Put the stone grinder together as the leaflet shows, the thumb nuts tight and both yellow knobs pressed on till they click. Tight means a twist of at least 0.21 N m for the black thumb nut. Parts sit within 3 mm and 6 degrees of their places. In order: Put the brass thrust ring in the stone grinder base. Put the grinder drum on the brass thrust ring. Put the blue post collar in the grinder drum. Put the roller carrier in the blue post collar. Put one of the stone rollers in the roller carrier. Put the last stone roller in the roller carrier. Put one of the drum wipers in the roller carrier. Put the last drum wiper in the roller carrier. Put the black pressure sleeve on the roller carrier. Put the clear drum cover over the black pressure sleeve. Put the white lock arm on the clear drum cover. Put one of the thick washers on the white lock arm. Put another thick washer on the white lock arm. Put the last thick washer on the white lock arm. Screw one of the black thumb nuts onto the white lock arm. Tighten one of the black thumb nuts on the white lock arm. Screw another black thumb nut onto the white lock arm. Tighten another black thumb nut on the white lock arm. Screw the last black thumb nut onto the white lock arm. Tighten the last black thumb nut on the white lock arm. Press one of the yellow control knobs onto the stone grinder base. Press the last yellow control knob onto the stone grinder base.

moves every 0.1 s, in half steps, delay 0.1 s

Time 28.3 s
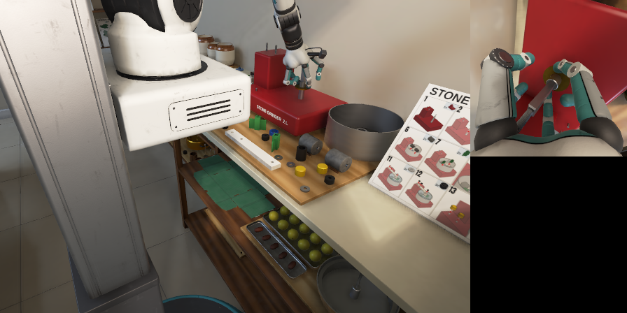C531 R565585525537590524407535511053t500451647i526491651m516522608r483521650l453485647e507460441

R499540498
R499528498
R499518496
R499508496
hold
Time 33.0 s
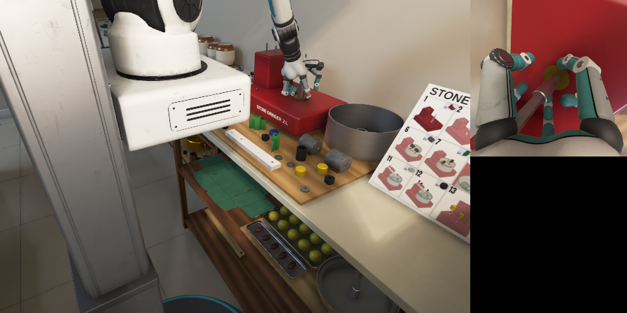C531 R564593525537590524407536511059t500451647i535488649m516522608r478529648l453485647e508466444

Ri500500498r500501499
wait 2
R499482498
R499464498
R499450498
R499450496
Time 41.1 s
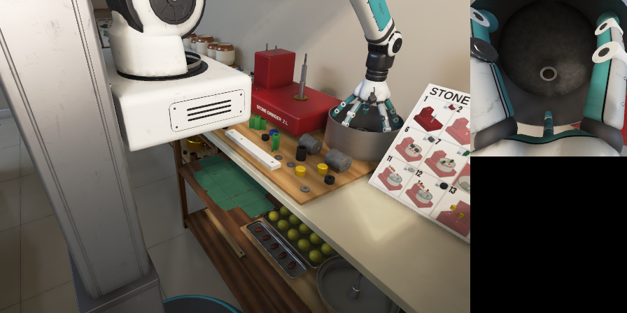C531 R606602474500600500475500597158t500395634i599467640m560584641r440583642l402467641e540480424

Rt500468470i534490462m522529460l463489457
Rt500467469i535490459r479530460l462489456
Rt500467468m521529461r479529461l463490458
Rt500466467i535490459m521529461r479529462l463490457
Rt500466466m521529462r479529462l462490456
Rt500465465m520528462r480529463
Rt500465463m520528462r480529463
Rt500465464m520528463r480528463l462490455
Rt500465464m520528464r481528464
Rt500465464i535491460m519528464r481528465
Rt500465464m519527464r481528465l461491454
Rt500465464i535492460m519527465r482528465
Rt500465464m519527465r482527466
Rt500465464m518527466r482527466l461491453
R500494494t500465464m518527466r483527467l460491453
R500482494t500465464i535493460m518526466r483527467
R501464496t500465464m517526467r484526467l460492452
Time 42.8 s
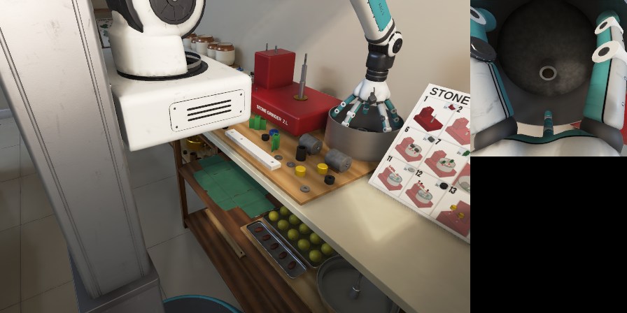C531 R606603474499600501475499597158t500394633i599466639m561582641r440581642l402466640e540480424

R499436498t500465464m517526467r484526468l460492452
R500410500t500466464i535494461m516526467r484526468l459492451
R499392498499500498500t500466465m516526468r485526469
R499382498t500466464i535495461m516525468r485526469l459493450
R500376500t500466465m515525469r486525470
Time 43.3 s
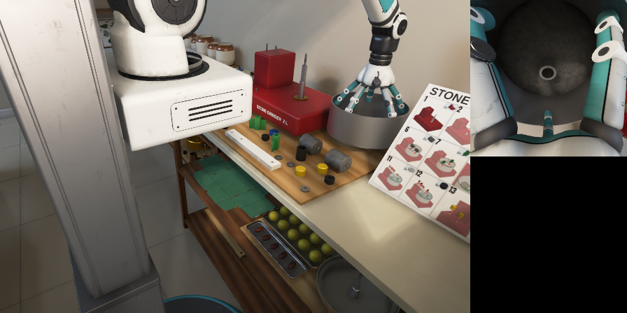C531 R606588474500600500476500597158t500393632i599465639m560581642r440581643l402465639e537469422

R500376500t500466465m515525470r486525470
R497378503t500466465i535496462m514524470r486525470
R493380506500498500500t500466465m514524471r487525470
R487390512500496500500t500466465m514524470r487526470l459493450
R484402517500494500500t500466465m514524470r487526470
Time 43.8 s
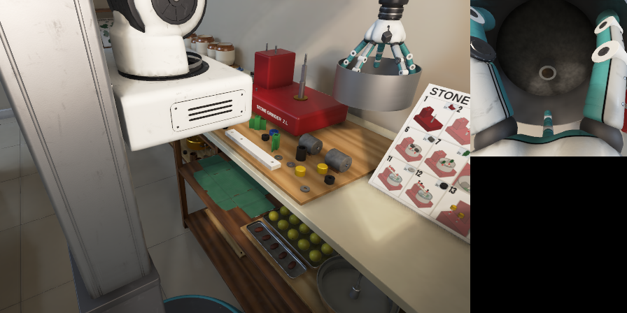C531 R606558475500600500475500597158t500393632i599465639m560581642r440580643l402466639e531455417

R479418521500494500500t500466464i534497462m514524470r487526469l459494449
R475428524500492500500t500466465m514524470r488526470
R471440531500492500500t500466465i534497463m514524470r488526470
R467452536500490500500t500466464i534498463m514524470r488526469
R457466545500488500500t500466465i534498464m514524470r488526470
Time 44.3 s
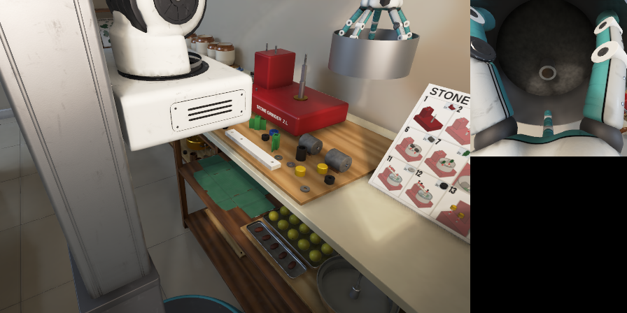C531 R600539482500600500470500595158t500393632i599466640m560582642r440581643l401468639e525448418

R448474558502486499500t500466465m515524470r488526470
R437480570502482499500t500466465i534499465m515524470r488526470
R430482578500480500500t500466465i533499466m516524470r488526470
R427484581500480500500t500466465i533499466m516523470r488526470
R429482580502480499500t500466465i532500467m516523470r488526470l461489450
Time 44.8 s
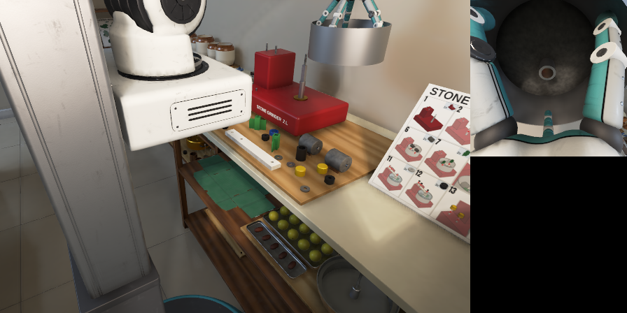C531 R585536499500600500456500590158t500393632i599466640m558582643r440581642l399470639e518449424

R430484576500480500500t500466465i532500467m516523470r489526470
R433484573500482500500t500466465i532501468m516523470r489526470
R443488562502484499500t500466465i531500468m516523470r489527470
R457492547502488499500t500466465i531501469m516523470r489527470l461488450
R474498524500494500500t500466465i530501469m516523470r489527470
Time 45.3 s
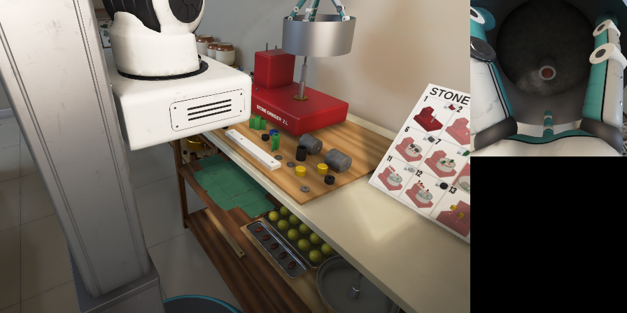C531 R567535520500600500441500581158t500393632i599467640m558582642r440581642l399470639e512455435

R488502508500496500500t500466465i530501470m516523470r489527470
R496498499t500466465i529500471m517523470r489527470
Rt500466465i528500471m517523470r489527470l462488450
Rt500466465i527500472m517523470r489527470
Rt500466465i526500473m517523470r489527470l462487450
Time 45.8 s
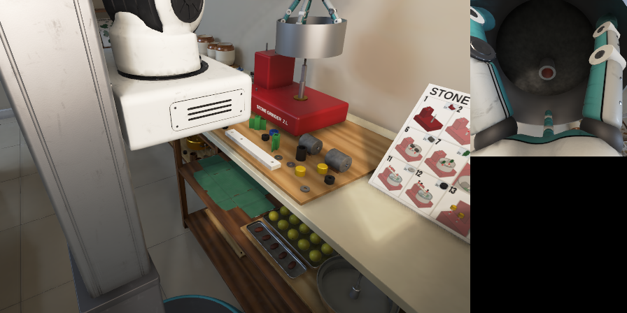C531 R564537525500600500438500578158t500393632i599469641m558582643r441581643l399470639e511458437

Rt500466465i525501473m517523470r489526469
Rt500466465i524501474m517523470r488526470
Rt500466465i524501474m518523469r488527469
Rt500466465i524500474m518523469r488527469
Rt500466465i524500474m518523469r488527469l462487450
Rt500467465i524499474m518522469r488527469l462487450
Rt500467465i524499474m518522469r488527469l462487450
Rt500467465i524499474m518522469r488527469l462487450
Rt500467465i524499474m518523469r488527469l462487450
R496492495t500467465i524499474m518523469r488527469l462487450
R491502498t500467466i524499474m519523469r488527469
R489516499t500467466i524498474m519523469r488527469
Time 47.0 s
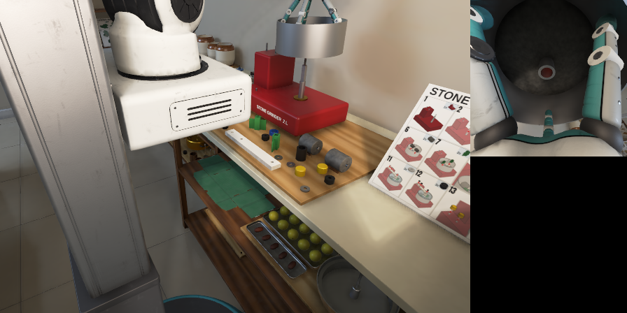C531 R563537525500600500438500578158t500392631i599469641m558581643r441581643l399468639e511458437

R493528498t500467466i524498474m519523469r488527469
R497530497t500467466i524498474m519523469r488527469
R499522496t500468466i524498474m519523469r488527469
R498510494t500468466i524498474m519523469r488527469
R498496494t500468466i524498474m519523469r488527469
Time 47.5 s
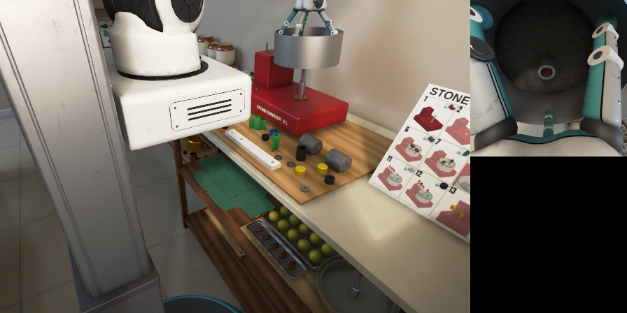C531 R562547525500600500438500578158t500391631i599469641m558580643r442581643l399468639e511460439

Rt500468466i524498474m519523469r488527469
Rt500468466i524498474m519523469r487528469l462487451
Rt500468466i524498474m518524469r487528469
Rt500468466i524498474m518524469r487528469
Rt500468466i524498474m519524468r488528468
Rt500468466i524498474m519524468r488528468
Rt500468466i524498474m518524468r488528468
Rt500468466i524498474m518524468r488528468
Rt500468466i524498474m518524468r488528468
Rt500468466i524498474m519524468r487528468
Rt500468466i524498474m519524468r487528468
Rt500468467i524498474m519524469r487528469
Ri524498474m519524469r487528469
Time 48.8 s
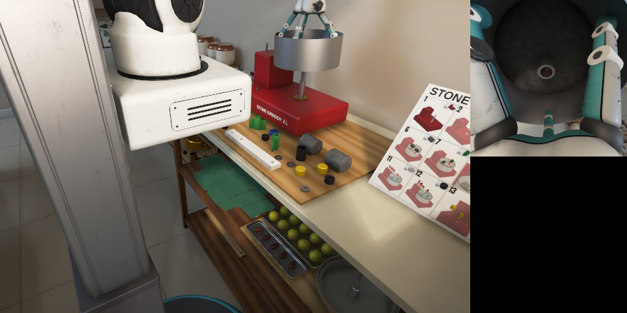C531 R562548525500600500438500578158t500391630i599468641m558580644r442580644l399467638e511460439

R499490496t500469466i524498474m519524468r487528468
R499496498t500469466i524498474m518525468r487528468
R498502501t500469467i524498474m518525468r487528468
R498504499t500469467i524498474m518525468r487528468
R497504497t500469467i524497474m518525468r487528468
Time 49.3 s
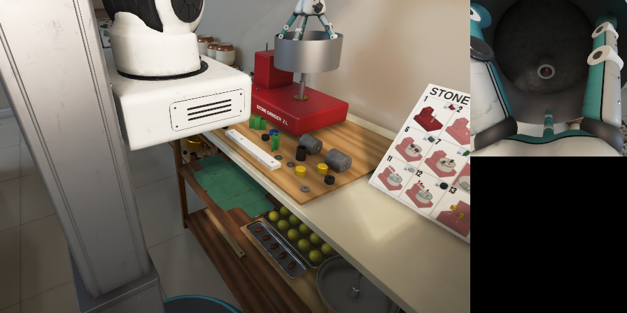C531 R562549526500600500438500578158t500390630i599468641m558579644r442580644l399467638e512461439

R498502494t500469467i524497474m518525468r487528468
R499498496t500469467i524497474m518525468r487528468
R499492496t500469467i524497474m518525468r487528468
Rt500469467i524497474m518525468r487528468
Rt500469467i524497474m518525468r487528468l462489451
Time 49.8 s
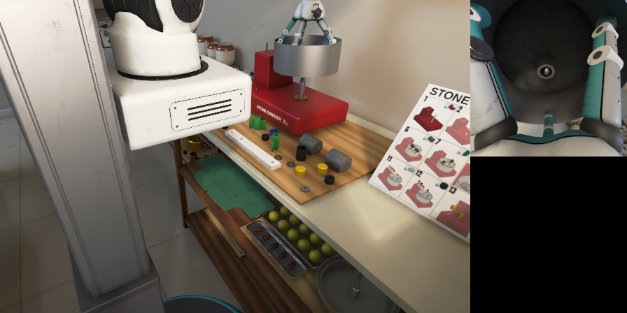C531 R562553526500600500438500578158t500390630i599468641m558579644r442580644l399467638e512462440

Rt500469467i524497474m518525468r487528468
Rt500469467i524497474m518525468r487528468
Rt500469467i524497474m518525468r487528468
Rt500469467i524497474m518525468r487528468
R499488496t500469467i524497474m518525468r487528468
R499498496t500469467i524497474m518525468r487528468
R499512496t500469467i524497474m518525468r487528468
R496526495t500469467i524497474m518525468r487528468
R496534495t500469467i524497474m518525468r487528468
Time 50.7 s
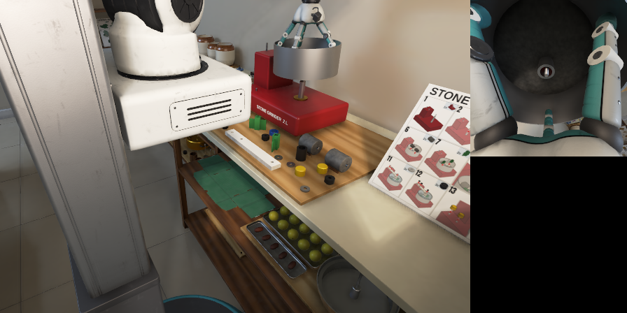C531 R562556526500600500438500578158t500390630i599468641m558579644r442580644l399467638e512463440

R498530494t500469467i524497474m518525468r487528468
R499520496t500469467i524497474m518525468r487528468
R499510496t500469467i523497474m518525468r487528468l462489451
R496508495t500469467i523497474m518525468r487528468
R500510494t500469467i523497474m517525468r487528468
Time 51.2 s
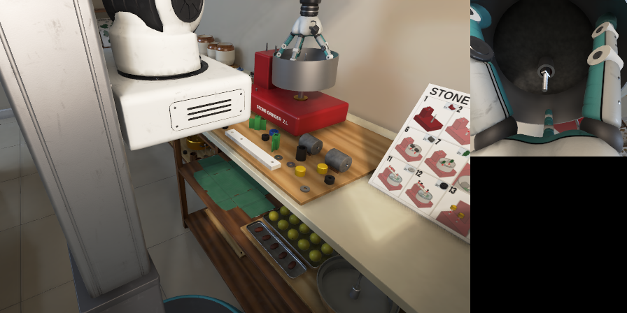C531 R562565526500600500438500578158t500390630i599468641m558579644r442580644l399467638e513467442

R501506496t500469467i523497474m518525468r487528468
Rt500469467i523496474m517525468r487528468
R499490496t500469467i523496474m517525468r486528468
Rt500469467i523496474m517525468r486528468
Rt500469467i523496474m517525468r486528468
Rt500469467i523496474m517525468r486528468
Rt500469467i523496474m517526468r486528468
Rt500469467i523496474m517526468r486528468l462490451
Rt500469467i523496474m517526468r486528468
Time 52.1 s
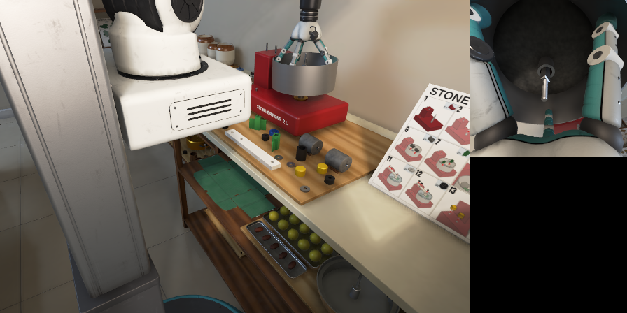C531 R562569526500600500438500578158t500390630i599468641m558579644r442580644l399467638e513469443

R499492496t500469467i523496474m517526468r486528468
R499500496t500469467i523496474m517526468r486528468
R499512496t500469467i523496474m517526468r486528468
R499522496t500469467i523496474m517526468r486528468
R499524496t500469467i523496474m517526468r486527468
R499520496t500469467i523496474m517526468r486527468l462490451
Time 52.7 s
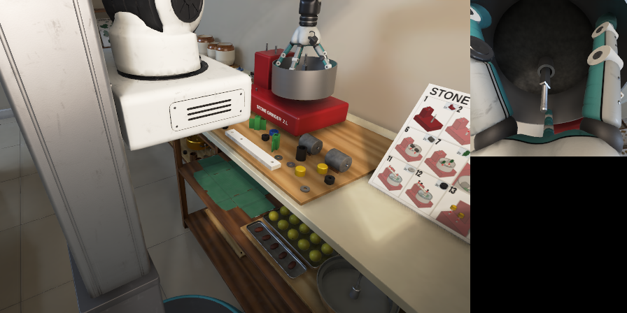C531 R562574526500600500438500578158t500390630i599468641m558579644r442580644l399467638e514471444

R498512494t500469467i523496474m517526468r486527468
R499506496t500469467i523496474m517526468r486527468l462490451
R499498496t500469467i523496474m517526468r486527468
R499492496t500469467i523496474m517526468r486527468l462490451
Rt500469467i523496474m517526468r486527468l462490451
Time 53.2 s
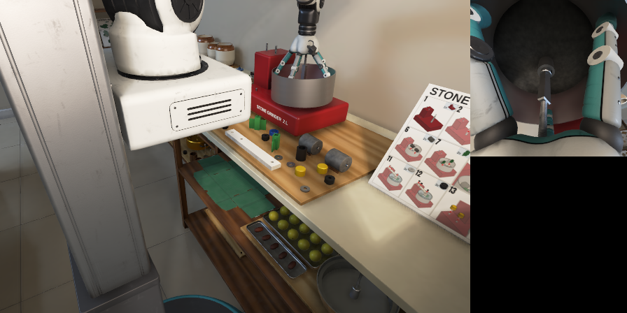C531 R562580526500600500438500578158t500390630i599468641m558579644r442580644l399467638e515474445

Rt500469467i523496474m517526468r486527468l462490451
Rt500469467i523495474m517526468r486527468l462490451
Rt500469467i523495474m517526468r486527468l462490451
Rt500469467i523495474m517526468r486527468l462490451
Rt500469467i523495474m517526468r486527468
Rt500491495i513497488m510516484r492517484l480496482
Rt500506507i497501502m502503498r498502498l515505509
Rl514505507
Rt500503503m502501498r498500499l512503506
Rt500502502m501502498r498502498l506502502
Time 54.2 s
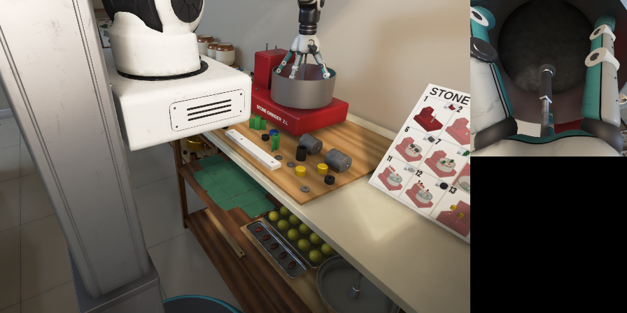C531 R562578526500600500438500579158t500394635i597469642m558580644r443580644l407470645e515474444

hold
hold
Rm503504497
hold
hold
R501480496
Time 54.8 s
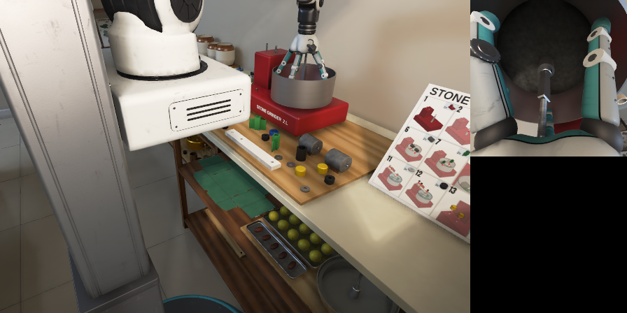C531 R562579526500600500438500578158t500396637i595470643m556578645r444577646l413472647e514474445

R499458496
R498438494
R495432491
R489440484
R480454474
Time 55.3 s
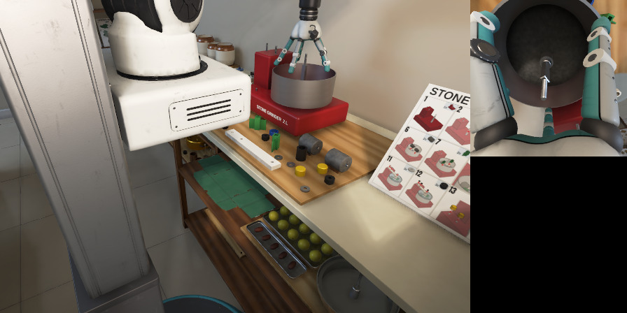C531 R561566525501600500438500578158t500396637i595470643m557579645r444577646l413472647e513468442

R468474461
R462490453
R461502451
R464506454
R474506466
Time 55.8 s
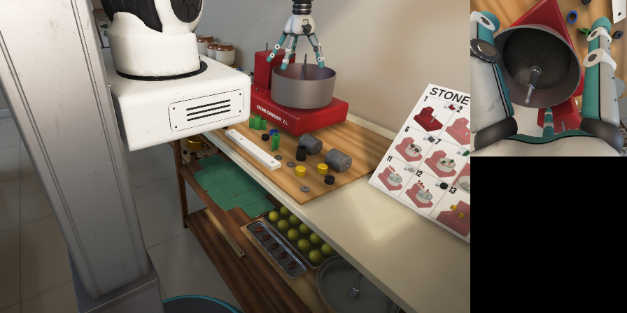C531 R553563514501600500438500578158t500396637i595470643m557579645r444577646l413472647e508453436

R483504478
R492502488
hold
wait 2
Rt500506504i497501501m500499500r501499500l503501502
Rt500533516i483506508m490487507r510488506l516507507
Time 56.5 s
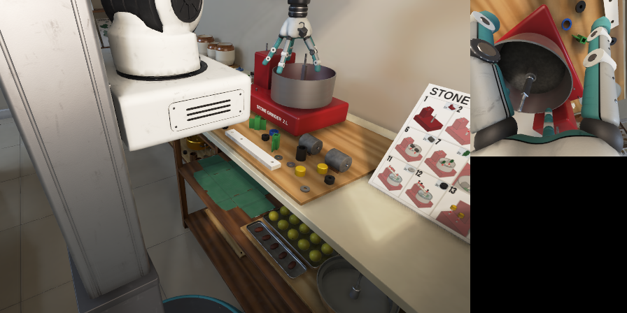C531 R550564511500600500438500578158t500396637i595470643m557579645r444577646l413472647e506449434

Rt500564519i465514513m477469512r525469511l538516510
Rt500588506i452519510m470459509r533459508l548521508
Rt500594479i459517504m474465504r527467503l544519502
Rt500566474m486481500r514483500
Ri486505499m492490499r506492499
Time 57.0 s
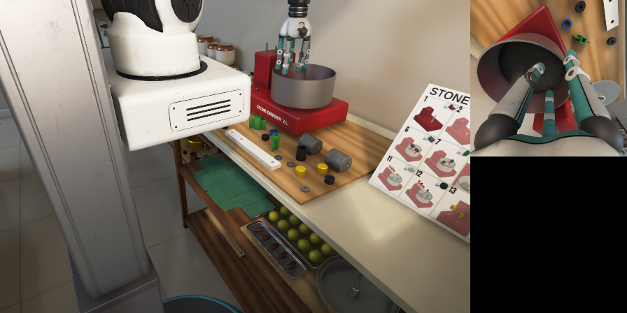C531 R550564511500600500438500578045t500491651i544489658m525535658r479533658l458492657e507449434

Rt500507494i498500500m499499500r499500500l506502498
Rt500495503i492501494m496494493r504493493l513502491
Rt500487509i491500477m495492478r504492477l507498476
Rt500484510i493499458m499497458r501494458l499494461
Rt500483510i505495460m504504463r495504459l492493466
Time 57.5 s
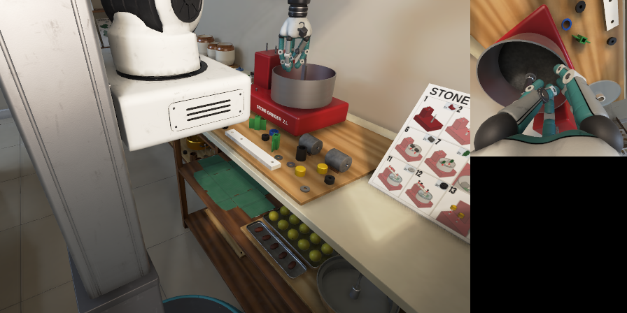C531 R550564511500600500438500578022t500517636i520497649m512517649r490517649l483499645e506449434

Ri509495476r497506476
Rr497506490
Ri504499497m502503497r498503497l497499497
Rm501502496l498499497
Rt500489503i494502502l506502502
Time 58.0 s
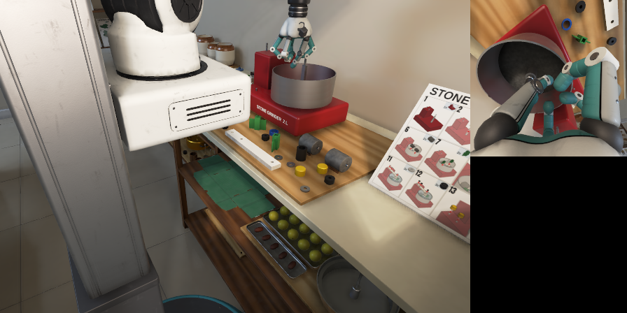C531 R550564511500600500438500578019t500500646i525492609m516521612r485521610l475492611e506449434

Rt500487504i494502502l506502502
Rt500487504i494502502l506502502
Rt500486503i494502502l506502502
Rt500486502i494502502l506502502
Rt500486502i494502502l506502502
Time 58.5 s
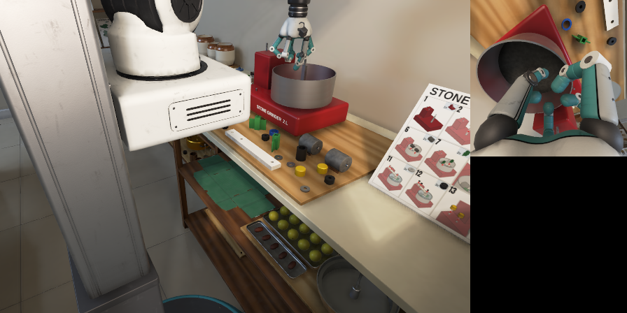C531 R550564511500600500438500578031t500484651i518494612m516522608r484522609l482494613e506449434

Rt500486501i496501503l503501503
Rt500486500i498500504l501500504
Rt500486500i500500505l500500505
Rt500487499i501500505l499500505
Rt500487498i502500505l499500505
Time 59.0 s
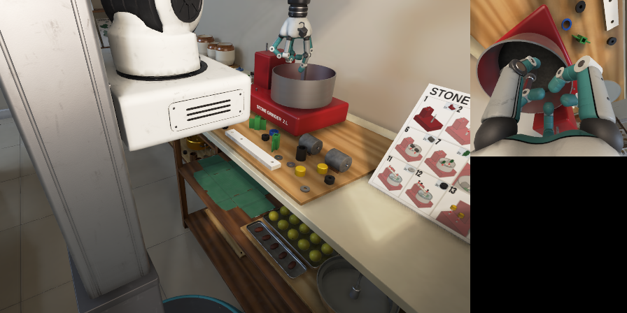C531 R550564511500600500438500578046t500461652i513495617m516522608r484522609l486495618e506449434

Rt500487497i502500505l498500505
Rt500492497i502499505l498499505
Rt500494497i493502501l507502501
Rt500523497i502499505l498499505
Rt500510504i504499505l496499505
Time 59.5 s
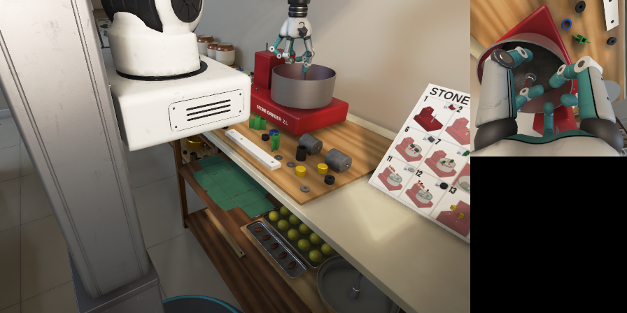C531 R550564511500600500438500578057t500445648i514495625m516522608r484522609l485495626e506449434

Rt500518500i507498507l493498506
Rt500523494i505498505l495498505
Rt500527491i504499505l496499505
Rt500523492i503499505l497499504
Rt500519492i503499504l497499504
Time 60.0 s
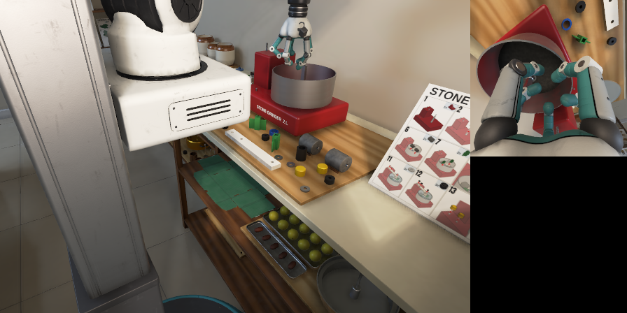C531 R550564511500600500438500578034t500480644i520494633m516522608r484522609l480493634e506449434

Rt500518491i503499504l497499504
Rt500518490i504499504l496499504
Rt500517489i504499504l496499504
Rt500514489i504499504l496499504
Ri504499504l496499504
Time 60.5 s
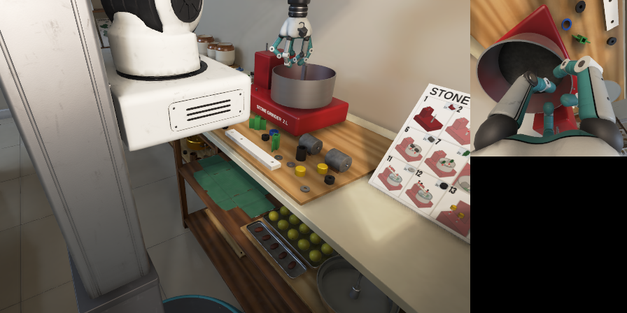C531 R550564511500600500438500578026t500509630i525492640m516522608r484522609l475492640e506449434

R491496490500496500500i504498504l496498504
R480496474500486500500i504498503l496498503
R467494457498476499500i504498503l497499503
R456494446496468495500i503499502
R451498443496464495500l499500501
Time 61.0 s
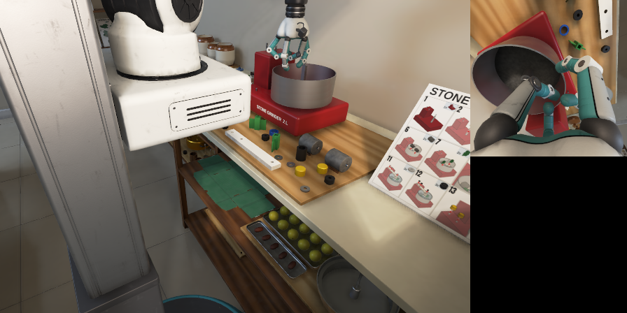C531 R546564506501600499431501572032t500517623i531490645m516522608r484522609l468490646e504445431

R456504446495464495500
R462514453495464495500
R468528459496462495500
R473540464496460495500
R477554471498458492500
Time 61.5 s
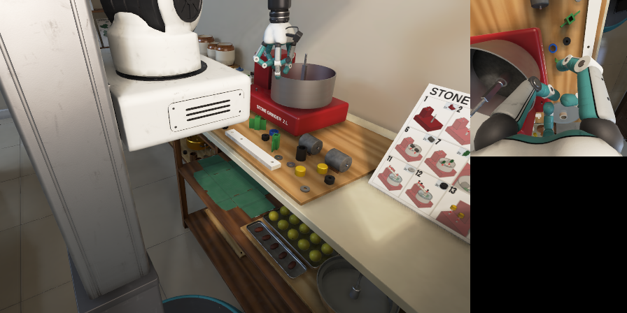C531 R535567493507600497411508544032t500517623i533489646m516522608r484522609l467489647e498437425

R481568478498456492500
R487582485498454492500
R493588491500452492500
R496590495500454492500
R498582494502460491500
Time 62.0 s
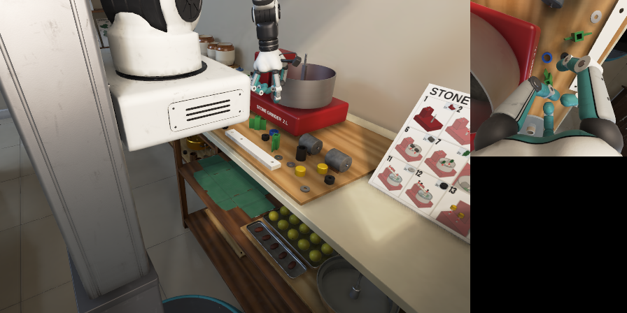C531 R532587489515599499401515504032t500517623i533489646m516522608r484522609l467489647e498444432

R499570496502466493500
R497552497503474495500
R499534496501482498500
R499518496502490499500
hold
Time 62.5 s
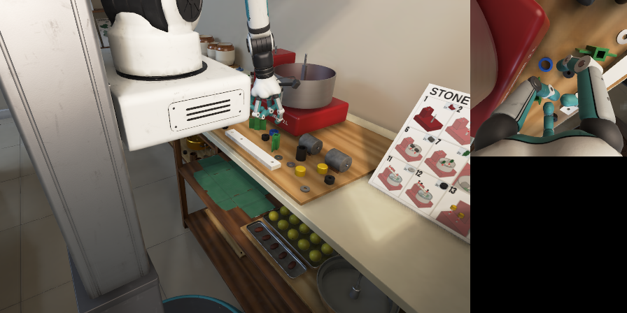C531 R531604488519598504405520475032t500517623i533489646m516522608r484522609l467489647e500453440

hold
hold
hold
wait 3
R507518502499496498500
R514538506499494496500
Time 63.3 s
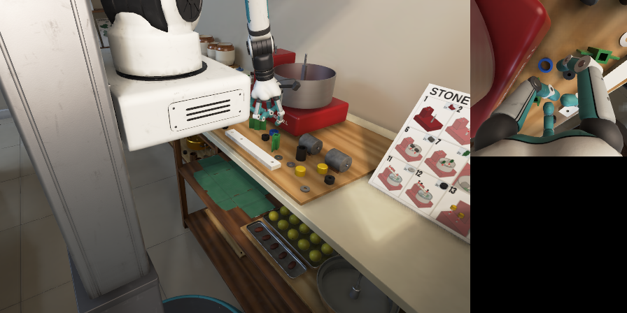C531 R532605489519598506406520474032t500517623i533489646m516522608r484522609l467489647e501454440

R512548505499494498500
R505544503
R500534500
R499522498
R499510496
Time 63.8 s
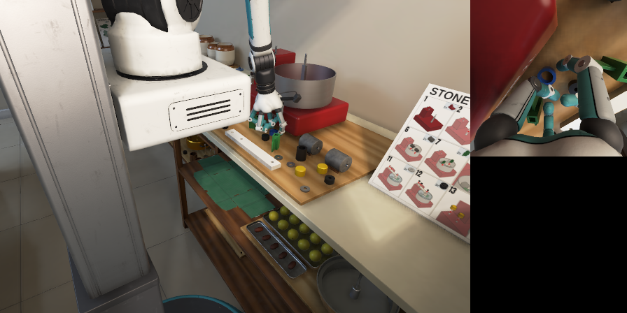C531 R534617490520598506407521470032t500517623i533489646m516522608r484522609l467489647e503463445

R499502496
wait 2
Ri493502501l507502501
hold
Ri493502501l507502501
Ri493503501l507503501
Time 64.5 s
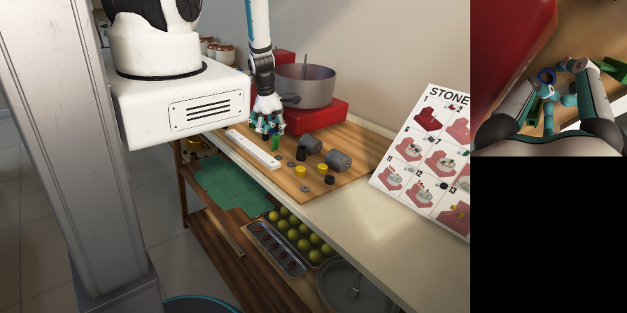C531 R534618490520598506407521470032t500517623i529490647m516522608r484522609l471490648e504464445

Ri493503500l507503501
Ri491503499l507504500
Ri492502498l507504500
Ri489503497l509505498
Ri488502496
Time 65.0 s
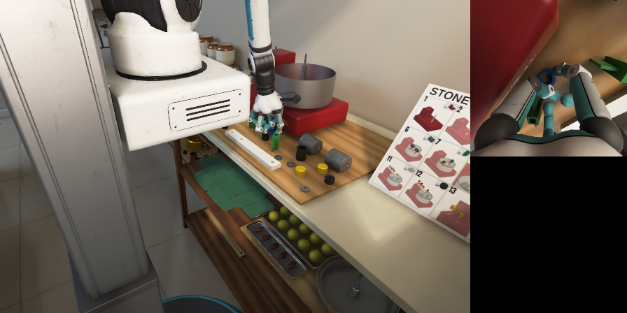C531 R534617491520598507407521470032t500517623i521494648m516522608r484522609l476492650e504464445

hold
Ri490501496
hold
R498502494i490500496
R498484494
R496462495
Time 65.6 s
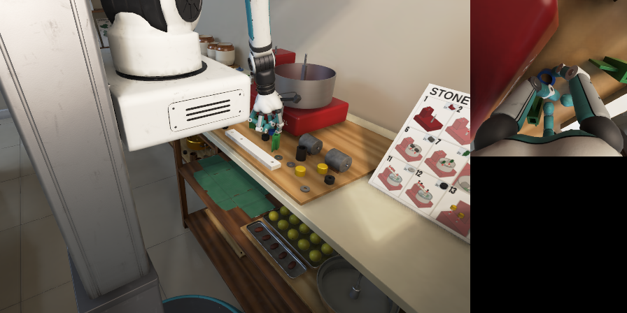C531 R534617490520598506407521471032t500517623i519495649m516522608r484522609l475493651e504464445

R496440499l510501497
R492430502l510501498
R481438514i491502496
R467454524
R450476537
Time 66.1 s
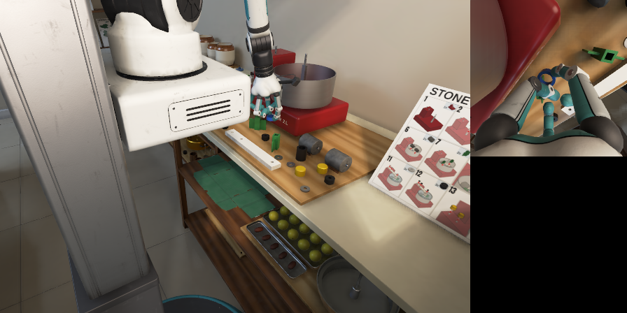C531 R531602492520598506407521470032t500517623i519495649m516522608r484522609l474495652e500453440

R438490546
R426502556
R420508562
R418512563
R421512560
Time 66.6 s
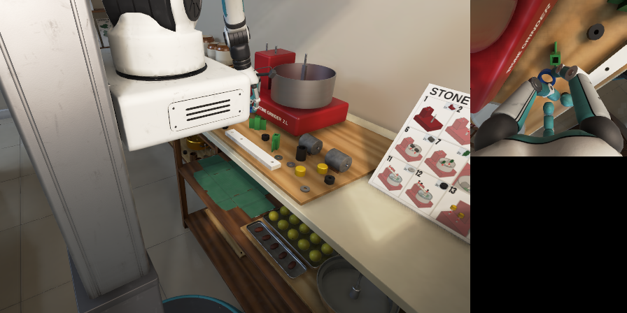C531 R512602507520598505407521470032t500518623i519495649m516522608r484522609l475495652e489456445

R431518551
R445528540
R465540524
R482546511
R492538502
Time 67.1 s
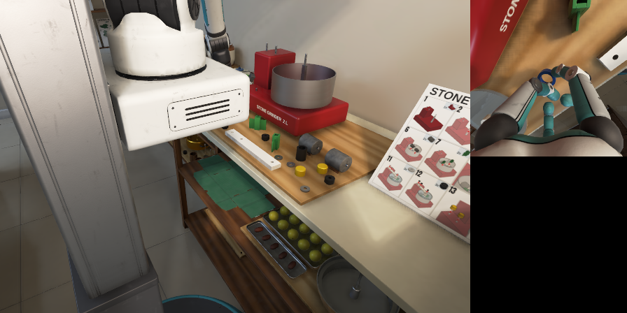C531 R498610518520598505407521470032t500517623i519495649m516522608r484522609l475495652e480466452

R498526501
R501512498
hold
R499498496
hold
